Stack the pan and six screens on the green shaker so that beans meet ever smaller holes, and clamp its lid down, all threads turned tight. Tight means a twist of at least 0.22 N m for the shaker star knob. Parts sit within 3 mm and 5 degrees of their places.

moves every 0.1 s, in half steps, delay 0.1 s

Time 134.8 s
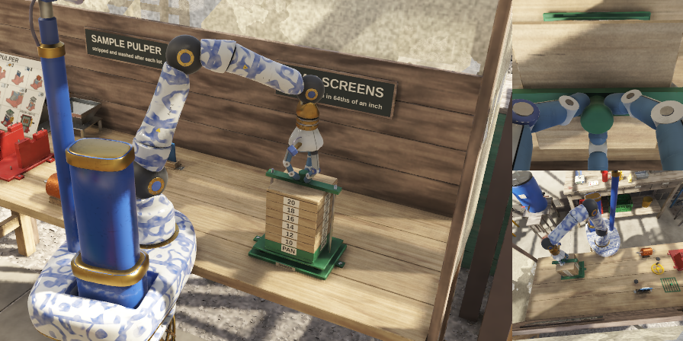C528 R538704616500600499446501584017t500483644i514508644m486508644e459619612

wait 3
R500500500t500509496i485493492m515492492
Rt500501500i499500500m501500500
Rt500499500i501500500m499500500
Rt500498500i501501500m499501500
Rt500498499i501501499m499501499
Rt500498500i501501500m498501500
Rt500489501i510506501m490506501
Rt500485502i511506502m489506502
Rt500483502
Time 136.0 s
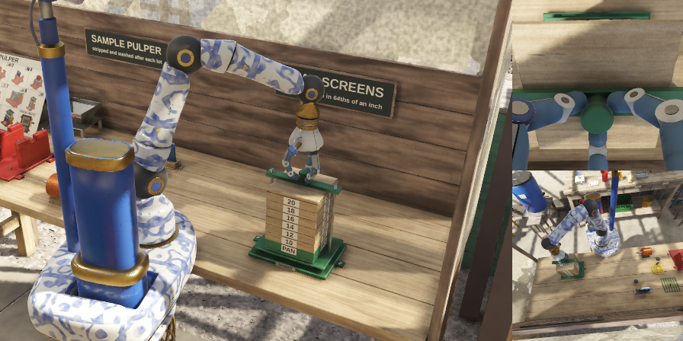C528 R538704616500600499446501584030t500476644i520512645m480512645e459619612

Rt500487502i507504502m495503501
Rt500490502i506503502m497502501
Rt500496502
Rt500504499i498499500m504498499
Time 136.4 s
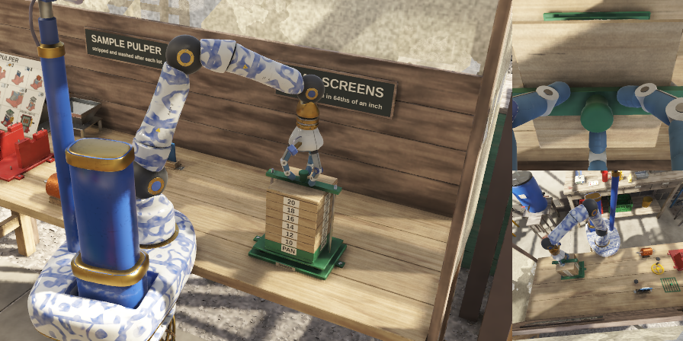C528 R538704616500600499446501584050t500460647i525515646m473516646e459619612

R498502499t500516496i486492495m516491494
Rt500525491i475485487m527484486
Rt500522492i477486487m523486487
R500494500t500496502i514508505m487507504
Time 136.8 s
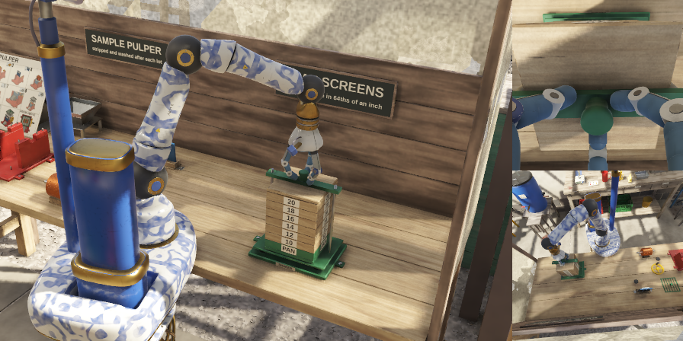C528 R538705616500600498446501584025t500472644i513508641m484510642e459619612

R502486501t500494503i519511507m485509505
R502472501t500493503i522513507m483510505
R500462500t500497501i510506502m493504502
R498458499i501500500m501500500
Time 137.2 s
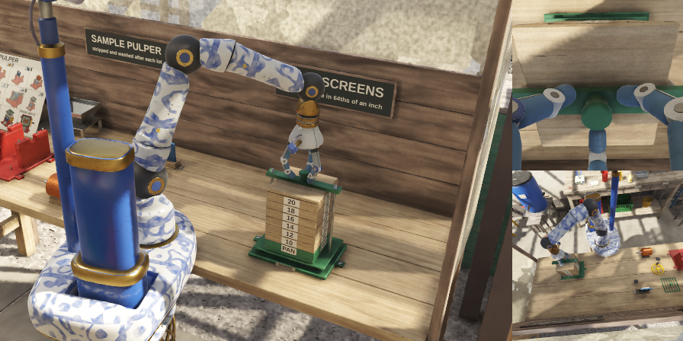C528 R538701616500600499446501584053t500467647i530517648m469518647e458619611

R500462500i497498499
R500472500i497498499
R500488500501500503500
hold
